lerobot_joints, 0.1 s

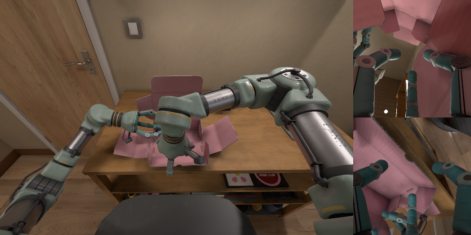R joints 97 13 -94 122 -126 103 146, 373 10 88, 14 3 -99, -35 93 -2, 80, tips 0 -53 147, 39 23 146, -39 23 146. L joints 40 33 -29 93 -94 83 59, 512 68 109, 2 -96 -26, 62 22 -75, 44, tips 0 30 146, 26 -15 147, -26 -15 147. Torso joints 292. Base. Head -1 42. Camera 105 0 524, 74 -1 -67, -1 -100 0
{"right_j1.pos": 96.5, "right_j2.pos": 13.1, "right_j3.pos": -93.6, "right_j4.pos": 122.4, "right_j5.pos": -126.4, "right_j6.pos": 103.5, "right_j7.pos": 146.3, "right_grip.pos": 56, "right_thumb_x.pos": 0.0, "right_thumb_y.pos": -52.7, "right_thumb_z.pos": 146.9, "right_index_x.pos": 39.4, "right_index_y.pos": 23.1, "right_index_z.pos": 146.4, "right_middle_x.pos": -39.5, "right_middle_y.pos": 22.9, "right_middle_z.pos": 146.5, "left_j1.pos": 40.1, "left_j2.pos": 32.7, "left_j3.pos": -29.3, "left_j4.pos": 92.9, "left_j5.pos": -94.0, "left_j6.pos": 83.1, "left_j7.pos": 59.3, "left_grip.pos": 31, "left_thumb_x.pos": 0.0, "left_thumb_y.pos": 29.8, "left_thumb_z.pos": 145.8, "left_index_x.pos": 26.4, "left_index_y.pos": -15.0, "left_index_z.pos": 146.5, "left_middle_x.pos": -26.4, "left_middle_y.pos": -14.8, "left_middle_z.pos": 146.7, "t1.pos": 292.2, "forward.pos": 0.0, "left.pos": 0.0, "turn_left.pos": 0.0, "pan.pos": -0.6, "tilt.pos": 42.0}

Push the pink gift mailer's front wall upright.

{"right_j1.pos": 95.0, "right_j2.pos": 9.0, "right_j3.pos": -96.2, "right_j4.pos": 132.4, "right_j5.pos": -133.3, "right_j6.pos": 103.2, "right_j7.pos": 151.6, "right_grip.pos": 63, "right_thumb_x.pos": 0.0, "right_thumb_y.pos": -53.0, "right_thumb_z.pos": 146.4, "right_index_x.pos": 45.6, "right_index_y.pos": 26.9, "right_index_z.pos": 146.8, "right_middle_x.pos": -45.6, "right_middle_y.pos": 26.8, "right_middle_z.pos": 146.9, "left_j1.pos": 39.9, "left_j2.pos": 32.2, "left_j3.pos": -29.6, "left_j4.pos": 90.9, "left_j5.pos": -93.5, "left_j6.pos": 83.6, "left_j7.pos": 57.7, "left_grip.pos": 38, "left_thumb_x.pos": 0.0, "left_thumb_y.pos": 44.2, "left_thumb_z.pos": 147.6, "left_index_x.pos": 26.7, "left_index_y.pos": -15.2, "left_index_z.pos": 146.6, "left_middle_x.pos": -26.6, "left_middle_y.pos": -15.0, "left_middle_z.pos": 146.8, "t1.pos": 291.9, "forward.pos": 0.0, "left.pos": -0.1, "turn_left.pos": 0.0, "pan.pos": -0.8, "tilt.pos": 41.9}
